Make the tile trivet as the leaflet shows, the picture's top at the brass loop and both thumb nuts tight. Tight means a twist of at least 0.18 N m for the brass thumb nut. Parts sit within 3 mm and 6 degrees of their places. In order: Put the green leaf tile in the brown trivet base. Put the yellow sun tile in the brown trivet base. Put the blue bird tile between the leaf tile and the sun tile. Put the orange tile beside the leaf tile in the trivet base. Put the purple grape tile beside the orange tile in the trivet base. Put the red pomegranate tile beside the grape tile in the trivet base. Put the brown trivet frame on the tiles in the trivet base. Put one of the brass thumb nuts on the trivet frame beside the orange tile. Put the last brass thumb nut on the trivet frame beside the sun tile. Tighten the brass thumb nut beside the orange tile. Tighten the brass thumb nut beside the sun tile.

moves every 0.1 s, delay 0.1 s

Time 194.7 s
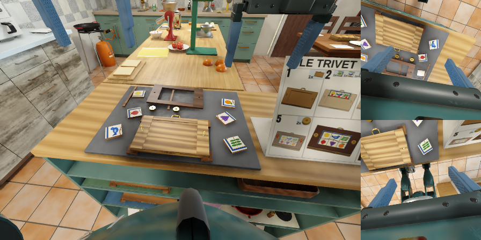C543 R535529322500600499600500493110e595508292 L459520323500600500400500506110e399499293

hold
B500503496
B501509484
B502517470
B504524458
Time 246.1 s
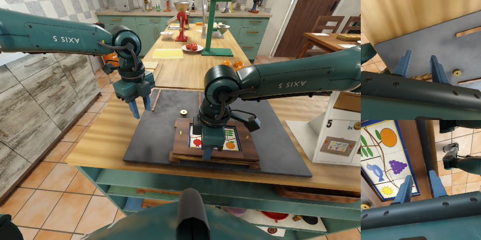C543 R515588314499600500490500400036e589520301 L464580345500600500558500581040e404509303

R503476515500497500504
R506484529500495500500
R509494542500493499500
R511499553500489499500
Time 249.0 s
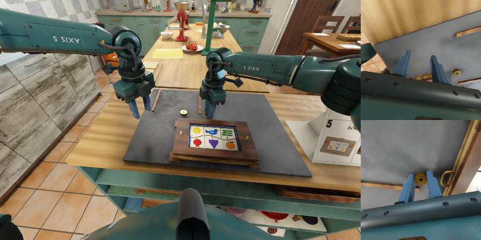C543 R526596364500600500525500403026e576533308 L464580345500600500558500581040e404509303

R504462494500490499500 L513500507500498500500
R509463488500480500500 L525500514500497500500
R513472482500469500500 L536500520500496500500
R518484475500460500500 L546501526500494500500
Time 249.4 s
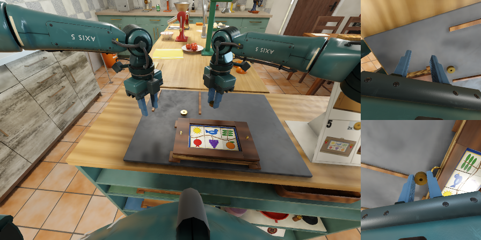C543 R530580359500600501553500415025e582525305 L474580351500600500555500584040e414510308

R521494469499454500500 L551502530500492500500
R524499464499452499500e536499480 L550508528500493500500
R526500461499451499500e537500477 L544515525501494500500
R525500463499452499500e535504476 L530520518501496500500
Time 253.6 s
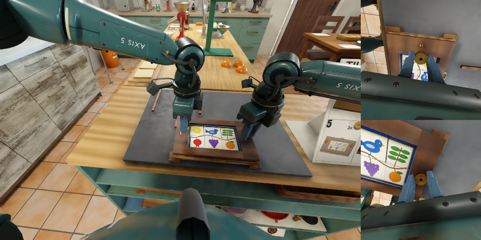C543 R551589327500600500590500545025e612531284 L499584331500600501520499598026e432504310

hold
hold
hold
L497500501
L495500502
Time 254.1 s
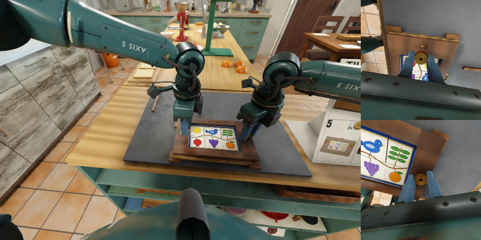C543 R551589327500600500590500545025e612531284 L499584331500600500520500598026e432504310

L493500503500499500500
L492501502
L494503501
L497504501
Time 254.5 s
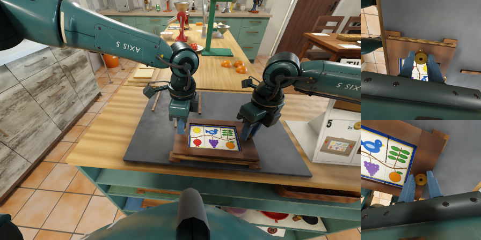C543 R551589327500600500590500545025e612531284 L496585332500600501519499598026e429505309

L499506501
L500508500
L500507500
L500504500
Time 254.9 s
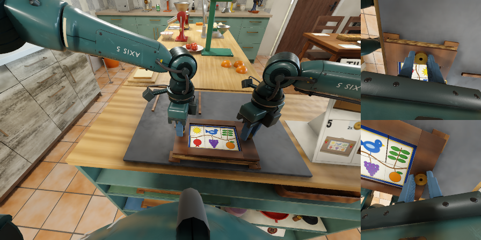C543 R551589327500600500590500545025e612531284 L496588332500600500519500598026e430506310

hold
hold
R500502500500516500500 L500500501500516501500
R500502500500533500500e501497499 L500500501500533501500
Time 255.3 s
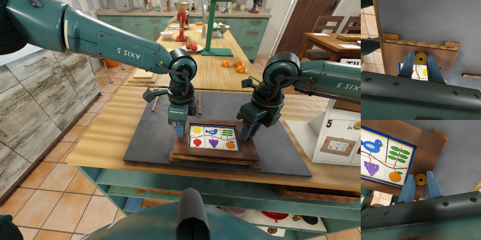C543 R551589327500600500593500536025e612531284 L496588332499600500528500596026e430507311

R500501500500546501500 L500500501500546500500
R500501500500555501504 L500500501500555500500
R500501500500559501500e499497500 L500500501500558500500
R500501500500559501500 L500500501500559500500
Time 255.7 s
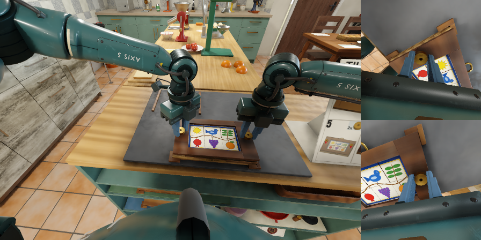C543 R551589327501600500592499461024e612530284 L496588332499600500587500549026e427512312

R500501500500559501500 L500500501500559500500
R500501500500559501500 L500500501500559500500e497510503
R500501500500559501500 L500500501500559500500
R500501500500559501500e500496499 L500500501500560500500
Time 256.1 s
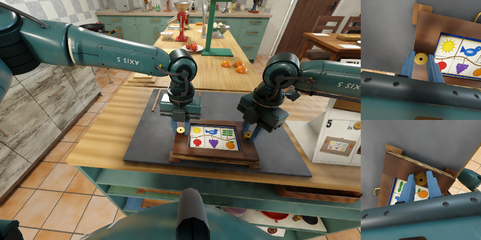C543 R551589327501600500529500404024e612529284 L496588332499600501593501464026e426516314

R500501500500559501500 L501500501500559500500
R500501500500559501500 L501500501500559500500e498508502
R500501500500559501500 L501500501499559499500
R500501500500560500500 L501500501499559499500
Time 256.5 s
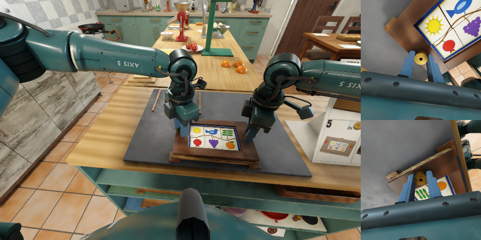C543 R551589326500600500444500417025e612528284 L496588332499600500531500405026e425521315

R500502500500560500500e499495500 L501500501500560499500e499506501
R500502500500560500500 L501500500500560499500
R500502500500559500500 L501500500500559500500
R500502500500559500500 L501500500500559500500
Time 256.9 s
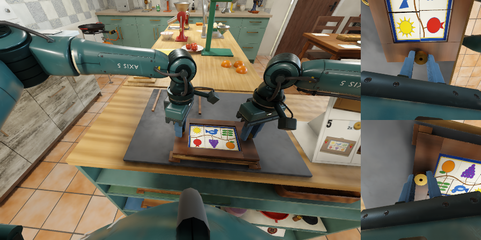C543 R551589326500600500400500492025e612527284 L496588332499600500446500416026e424523315

R500502500500559500500e499496500 L501500500500559499500
R500502501500559500500 L501500500500559500500e500505501
R500502501500560501500 L500500500500560500500
R500502501500559501500 L500500500500559500500
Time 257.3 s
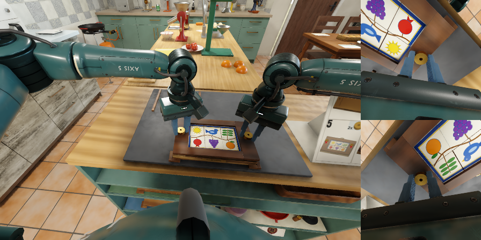C543 R551589326500600500430500572025e612525284 L496588332499600501401499488026e424526316

R500502500500559500500 L500500500499559500500e498503500
R500502500499557500500 L500500500499557500500
R500502500499550500500e499495500 L500500500500551500500
R500502500500537500514 L500500500500537500515
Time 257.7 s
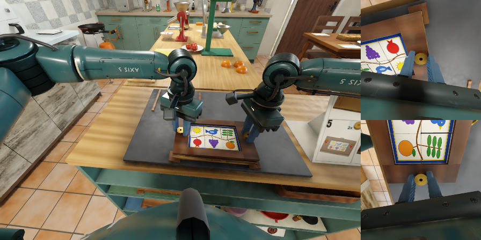C543 R550589327500600500506500600025e611524284 L496588332499600500425499566026e423528316

R500502500500506500509 L500500500500506500508
R501501500500474500500 L500500500500474500500
R501500500500454500500 L500500500500453500500
R500500499500444500500 L500500500500444500500
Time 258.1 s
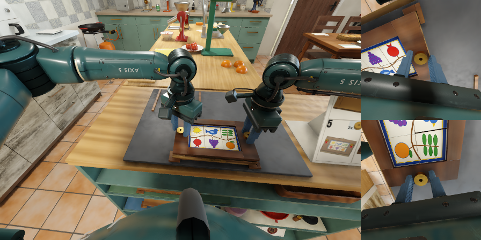C543 R551589326500600500482500598034e612524284 L496588332499600500411499545034e423528316

R500500499500441500500e500501500 L500501500500441500500e501492499
R500500500500440499500 L500501500500440500500
R500499500500440499500 L500500500500441500500
R501500500500440500500 L500500500500441500500
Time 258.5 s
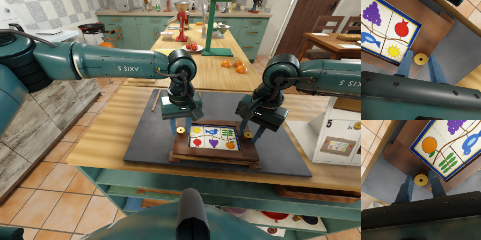C543 R551589326501600500412501548034e612526284 L496589332499600500408500460034e424525316

R501500500500440500500e503502498 L500500500500440500500
R501500500501441500500 L500500500500440500500
R500500501501440500500 L500500500500440500500e501490498
R500500501500441500500 L500500500500441500500
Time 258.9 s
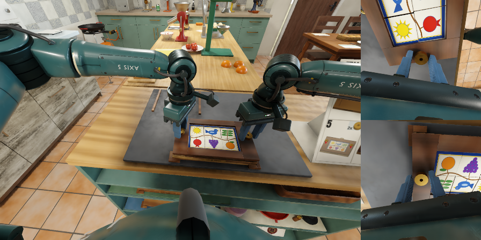C543 R551589326500600500408500461034e612527284 L496589332500600500474500403034e424522315

R500500500500441500500 L501499500500440500500
R500500500500441500500e500500500 L501500499500441500500
R500500500500440499500 L500500500500441500500
R500500501500440499500 L499500500500441500500
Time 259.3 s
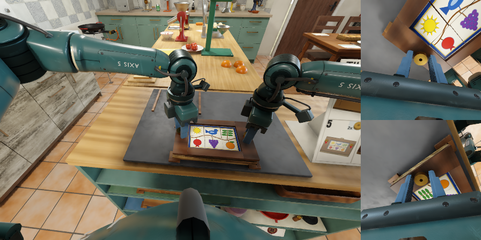C543 R551589327500600500473500404034e612528284 L496589332500600500559501419034e425519314

R500500501500441500500 L500500500500441500500
R500500501500441500500e501501500 L500500500500441500500e504488497
R500500500500440500500 L500500500500440500500
R500500500500441500500 L500500500500440500500
